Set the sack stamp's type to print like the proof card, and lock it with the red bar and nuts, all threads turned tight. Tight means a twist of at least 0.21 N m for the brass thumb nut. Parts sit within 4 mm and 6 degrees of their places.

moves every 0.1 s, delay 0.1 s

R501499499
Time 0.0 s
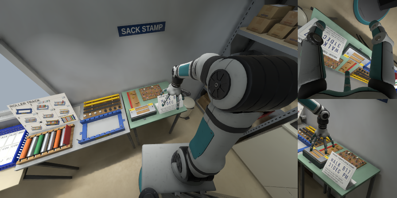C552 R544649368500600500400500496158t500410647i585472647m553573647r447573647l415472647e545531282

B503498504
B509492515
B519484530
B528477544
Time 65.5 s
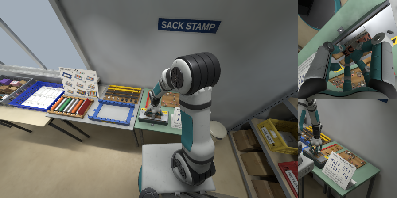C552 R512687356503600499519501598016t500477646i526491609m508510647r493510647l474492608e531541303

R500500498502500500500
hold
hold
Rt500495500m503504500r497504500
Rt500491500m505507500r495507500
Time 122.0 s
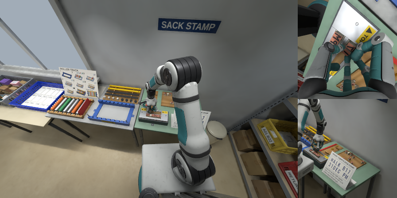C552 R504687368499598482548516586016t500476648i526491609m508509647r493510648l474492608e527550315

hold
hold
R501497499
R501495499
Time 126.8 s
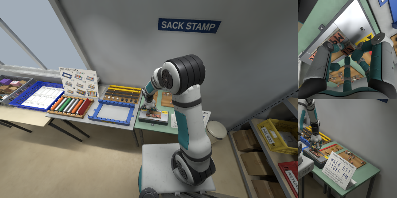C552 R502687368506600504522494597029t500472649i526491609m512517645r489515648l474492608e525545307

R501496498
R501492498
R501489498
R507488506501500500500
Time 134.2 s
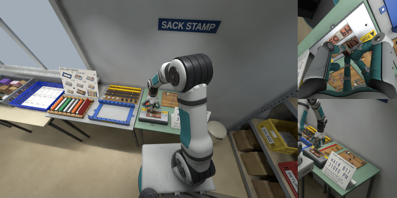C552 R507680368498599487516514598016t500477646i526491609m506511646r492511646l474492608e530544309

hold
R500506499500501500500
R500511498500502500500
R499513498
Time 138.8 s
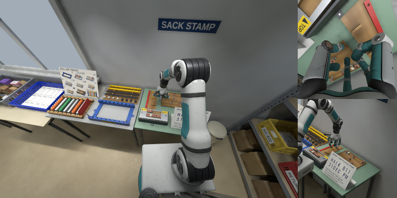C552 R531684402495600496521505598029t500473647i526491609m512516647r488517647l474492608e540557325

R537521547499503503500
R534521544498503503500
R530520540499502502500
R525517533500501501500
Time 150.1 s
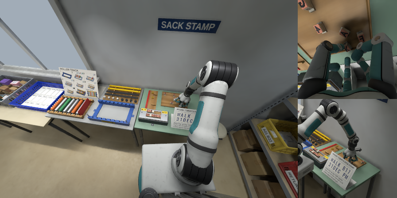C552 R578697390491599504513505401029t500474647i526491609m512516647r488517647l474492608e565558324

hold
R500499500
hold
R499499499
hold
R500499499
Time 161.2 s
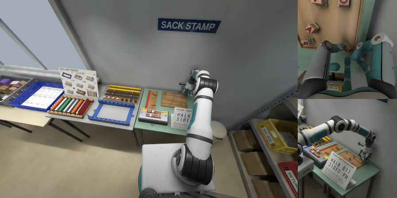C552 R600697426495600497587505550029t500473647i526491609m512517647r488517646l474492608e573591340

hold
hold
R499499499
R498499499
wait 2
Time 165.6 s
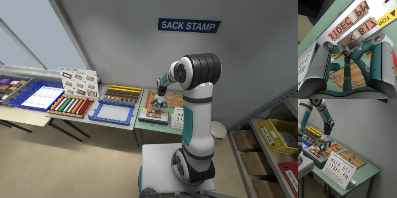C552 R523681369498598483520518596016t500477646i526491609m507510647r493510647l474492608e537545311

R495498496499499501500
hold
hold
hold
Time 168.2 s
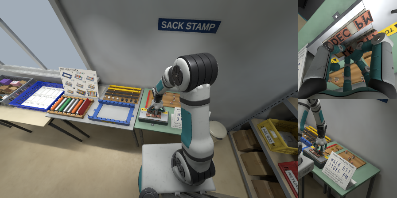C552 R518688365502600498514501599016t500477646i526491609m507510646r493510647l474492608e533543308

Rt500492501m505507500r495507500
Rt500490502m505507500r495507500
Rt500496501m504505501
Rt500499501m501501501r500501500
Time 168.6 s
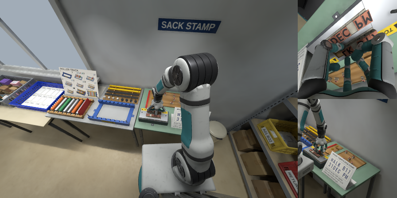C552 R517688366502600498514501599031t500471647i526491609m512517646r488517646l474492608e533543308

Rt500502501m499499500r501499500
Rt500505500m498498500
Rt500505500
Rt500503499
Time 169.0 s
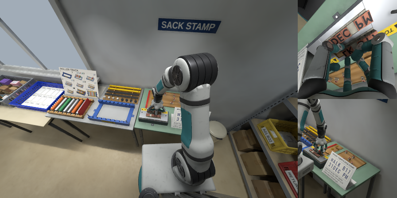C552 R518688365502600498514502599028t500475647i526491609m511517647r488517646l474492608e533543308

Rt500499500m500499500
Rt500496500
Rt500496500
Rt500499500m501500500
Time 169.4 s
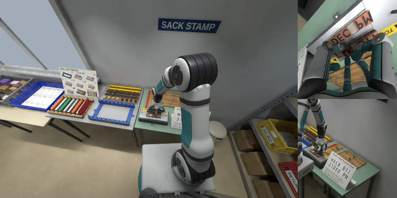C552 R518688365502600498514502599028t500474647i526491609m511516647r489516646l474492608e533543308

hold
R501496499
R501493499m500501500
R501490499
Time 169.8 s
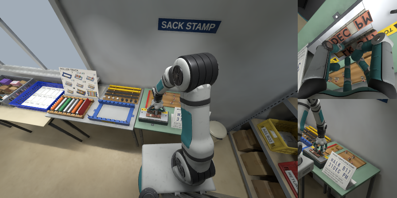C552 R518687365502600498514502599028t500473647i526491609m512516647r489516646l474492608e533543308

R503488500
R514489507
R528492516500499500500
R544495526500496500500
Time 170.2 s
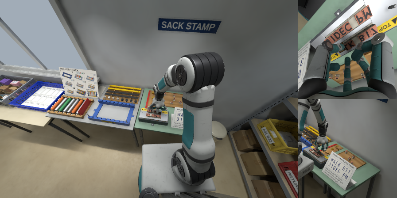C552 R521683368502600498514501599028t500473647i526491609m512516647r489516646l474492608e535542306

R556498533499492500500
R561503536499485500500
R560509536499479500500
R559514535499475500500
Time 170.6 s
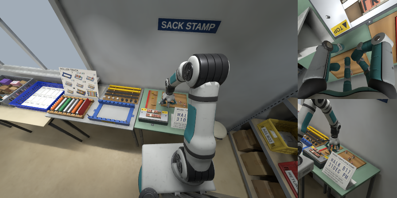C552 R544683382502600497498503600028t500473647i526491609m512516647r489516646l474492608e543545313

R559517534499473500500
R559520534499473500500
R556522533500475500500
R546520527500481500500
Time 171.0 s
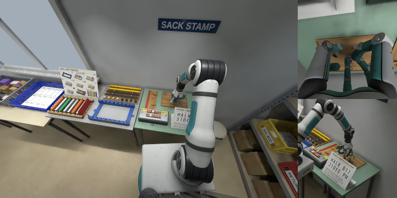C552 R569692397502600495460505592028t500473647i526491609m512516647r489516646l474492608e555557325

R533515520500488500500
R517507510
R505501503
R500499499
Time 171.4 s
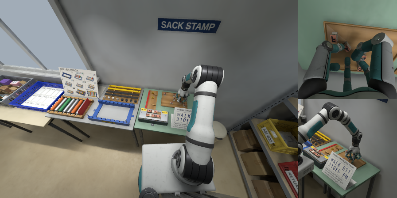C552 R581697404502600495447505584028t500473647i526491609m512516647r489516646l474492608e562568331

hold
hold
hold
R500499500
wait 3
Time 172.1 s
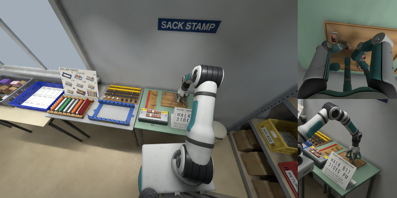C552 R581697404503600496447505585028t500473647i526491609m512516647r489516646l474492608e562568332

R499506499500499500500
R499513498
R500514499
R500510499
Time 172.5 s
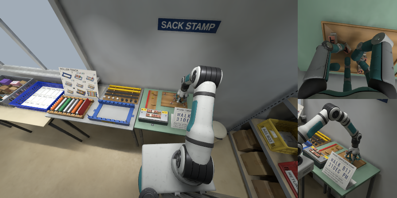C552 R581700404503600495446505584028t500473647i526491609m512516647r489516646l474492608e562569333

R500505499
hold
hold
Rt500504500m495493500r505493500
hold
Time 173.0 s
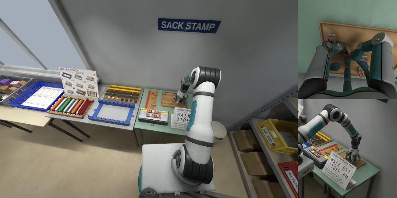C552 R581703404503600495446505584028t500473647i526491609m512516647r489516646l474492608e562571334

Rr503495500
Rt500502499r502497499
Rt500504499m498496498r502496499
Rt500505498m497495497r503494498
Rt500507497m497494496r504493497
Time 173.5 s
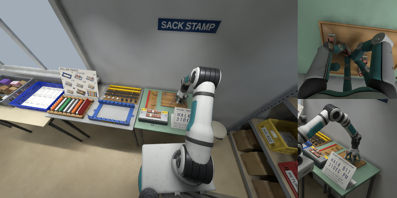C552 R581703404503600495446505584018t500476647i526491609m508511648r492511647l474492608e562571334

Rt500508496m496493495r504493496
Rt500509496
Rt500510495m495494495r504493495
hold
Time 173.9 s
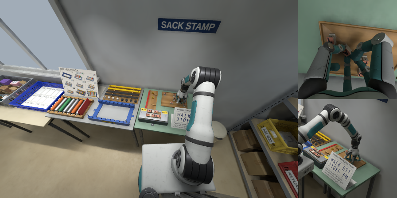C552 R581703404503600495446505584016t500476647i526491609m507510646r493510647l474492608e562571334

hold
R492488493
R481476486
R465471476500503500500
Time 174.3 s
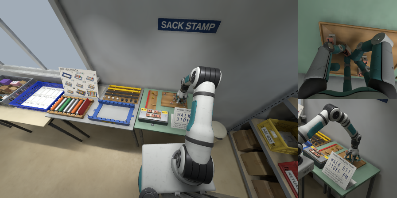C552 R579702403503600495446505584016t500477647i526491609m507510646r493510647l474492608e562569333

R453474468499508500500
R447477464497516500500
R445480463495523500500
R445482462494527500500
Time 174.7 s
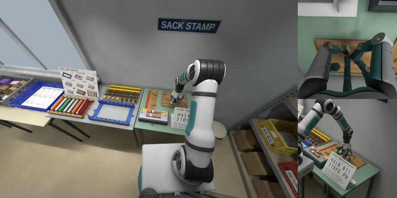C552 R561690391502600494457506590016t500477647i526491609m507510646r493510647l474492608e552555324

R445483462494528500500
R444485462494527500500
R446486463494525500500
R456489469495519499500
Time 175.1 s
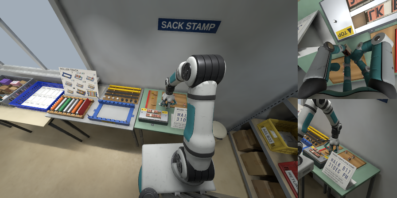C552 R541684377500599487491513599016t500477647i526491609m507510646r493510647l474492608e542547314

R468492477496513500500
R483496487
R495498496
hold
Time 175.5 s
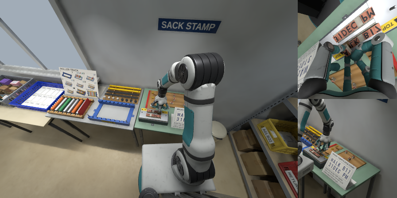C552 R523680365497598481515519597016t500477647i526491609m507510646r493510647l474492608e537543309

R501499500
R500500499500501499500
R499505499500501497500
R499511500499501495500
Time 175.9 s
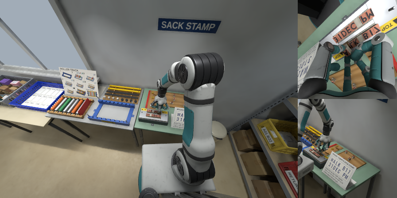C552 R523680365497598481515519597016t500477647i526491609m507510646r493510647l474492608e537544309

R499512500499501496500
R499510500
R500507499
R501505499
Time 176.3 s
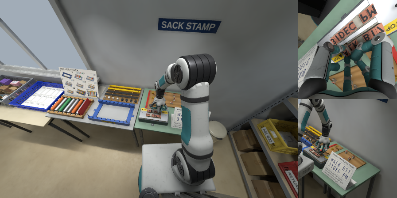C552 R522685365502598480518519596016t500477647i526491609m507510646r493510647l474492608e535546313

R501503499
R501501500502500500500
R500501499505500499500
R500501497507500499500
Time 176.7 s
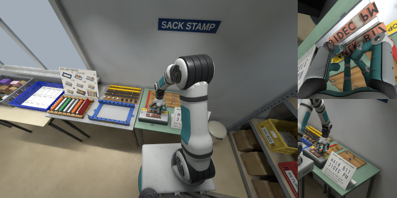C552 R522687365502598480518519596016t500477647i526491609m507510646r492510647l474492608e534547313

R499502497508500499500
R499502497508500499500
R499501497506500499500
hold
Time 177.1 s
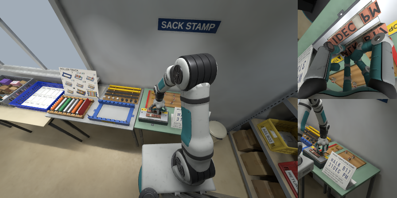C552 R522688365504599490518509598016t500477647i526491609m506510646r492510647l474492608e534545310

hold
hold
Rt500493500m505507500r495507500
Rt500489499
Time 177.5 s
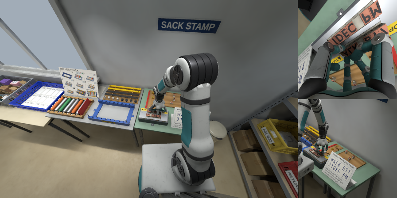C552 R521688365505600494518505598017t500477646i526491609m506511646r492511647l474492608e533544309

Rt500487499m505507500r495507500
Rt500496500m504505500
Rt500502502m502501500r500500501
Rt500507503m500500501r501499500
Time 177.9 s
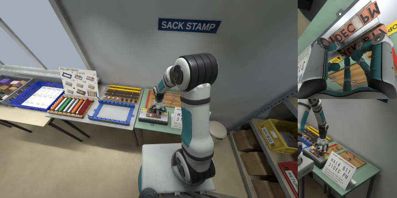C552 R521688365505600494518505598034t500468645i526491609m511518645r487517647l474492608e534544309

Rm499499501r501498500
hold
Rm500499500
hold
hold
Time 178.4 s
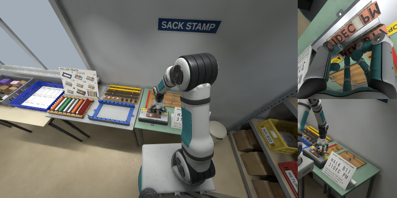C552 R521688365505600494519505598028t500475648i526491609m511517646r488516647l474492608e534544309

Rm500499500
hold
R502499499r500501500
hold
hold
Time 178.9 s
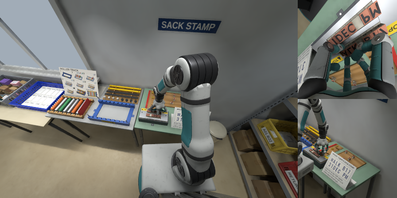C552 R522688365505600494518505598028t500475648i526491609m512516646r488516647l474492608e534544309

hold
R501496499
R501493499
R501489499
R502487500500501500500
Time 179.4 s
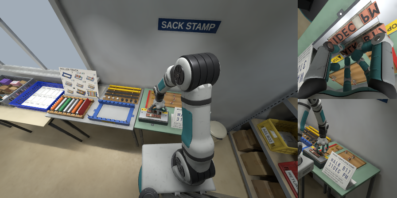C552 R522686365505600494518505598028t500475648i526491609m512516646r488517647l474492608e534543308

R509484506500506500500
R516482513501513500500
R524480521502524500500
R530480525503534500500
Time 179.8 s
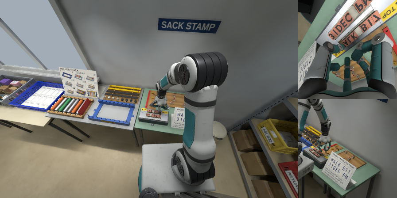C552 R526679369504600494532504595028t500475648i526491609m512516646r488517647l474492608e536541306

R533487528503541500500
R534497529503544500500
R534508529503544501500
R533516528502544501500
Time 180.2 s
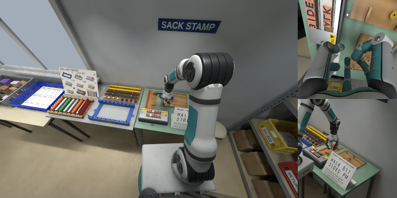C552 R538675380501600496576502565028t500475648i526491609m512516646r488517647l474492608e542543309

R531522526502545501500
R529526525502544501500
R527528523502542502500
R526529521501537502500
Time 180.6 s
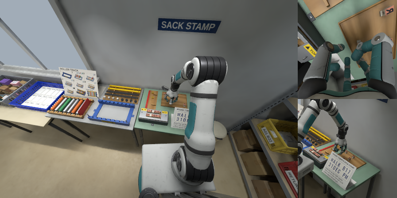C552 R552686393497600499600503497028t500475648i526491609m512516646r488517647l474492608e549551319

R522526518501527501500
R517521514501517501500
R510511507
R503503502501502500500
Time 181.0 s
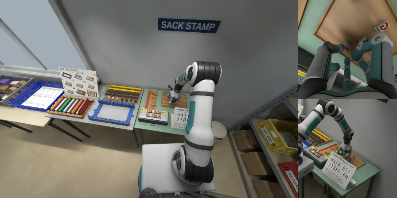C552 R561697400495600501592505462028t500475648i526491609m512516646r488517647l474492608e554561328

hold
hold
hold
hold
R501506498
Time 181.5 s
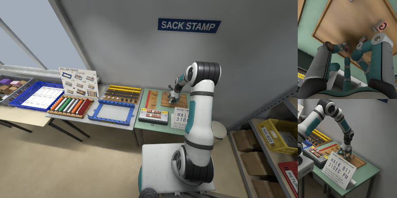C552 R561697401495600502592505461028t500475648i526491609m512516646r488517647l474492608e555562329

R501513497
R501514497
R501510498
R501505499
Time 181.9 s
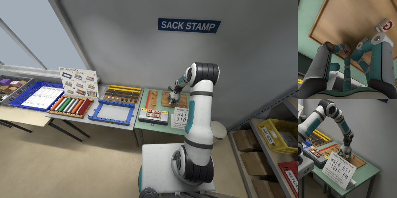C552 R561701400495600502592505462028t500475648i526491609m512516646r488517647l474492608e555564330

hold
hold
hold
Rt500503499m495493500r505493500
hold
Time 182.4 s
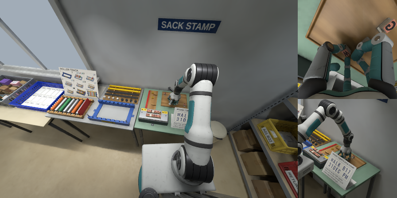C552 R561703400495600502592505462028t500475648i526491609m512516646r488517647l474492608e555565331

R500499499
Rt500502499
Rt500503498m497495499r504495498
Rt500505497m496494498r505494496
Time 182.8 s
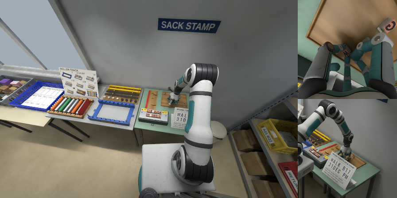C552 R561703400495600502592505462019t500476647i526491609m508511647r492511648l474492608e555565331

Rt500506497m496493497r505493495
Rt500508497m496493496r505493495
Rt500510496m496494495r504494495
hold
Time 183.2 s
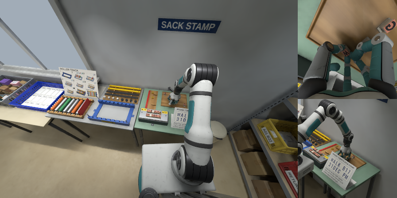C552 R561703400495600502592505462016t500476647i526491609m507509647r493509647l474492608e555565331

hold
R497487495500493500500
R493474491499486500500
R486469485498475500500
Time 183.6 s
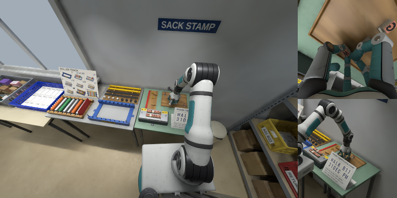C552 R560700399495600501595505468016t500476647i526491609m507510647r493510646l474492608e555563330

R479472478497465500500
R475476474497459500500
R474479472497456501500
R473481471496455503500
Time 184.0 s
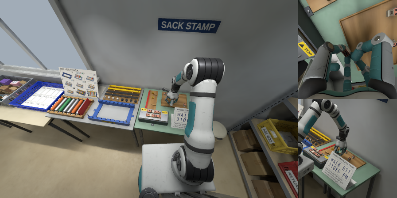C552 R551688390496600495598504520016t500476647i526491609m507510647r493510646l474492608e550554322

R473482471496455504500
R472484471496455505500
R472485470496456505500
R472487470496458506500
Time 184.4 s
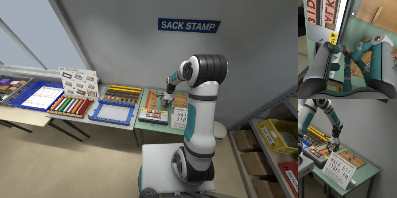C552 R539681377497599488564512576016t500476647i526491609m507510647r493510646l474492608e544547315

R473490470497462506500
R478498476497473505500
R484505483498484503500
R492505491499492502500
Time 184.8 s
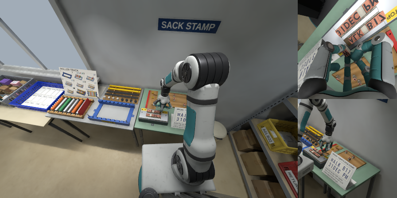C552 R528679366497598482520518596016t500476647i526491609m507510647r493510646l474492608e540543309

hold
hold
hold
R501505499499501503500
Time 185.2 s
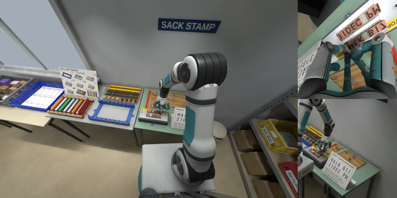C552 R527680365497598481515519597016t500476647i526491609m507510647r493510646l474492608e539543308

R501511499499502505500
R500513500
R499511499
R499507499
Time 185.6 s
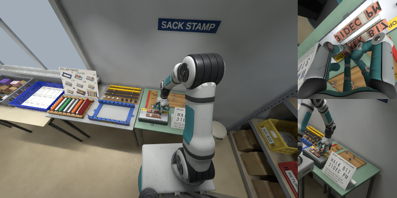C552 R526684365492598480516521596016t500476647i526491609m507510647r493510646l474492608e539545311

R500504499
R500502500501500500500
R501502500502500500500
R501501499504500500500
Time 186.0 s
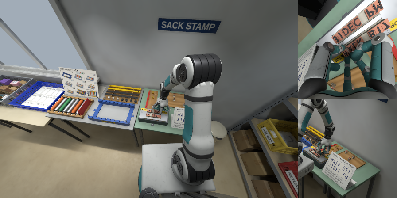C552 R526687365492598481516520597016t500476647i526491609m507510647r493510646l474492608e539546313

R501501498507500499500
R501501496509500499500
R501502495509500499500
R501501497505500499500
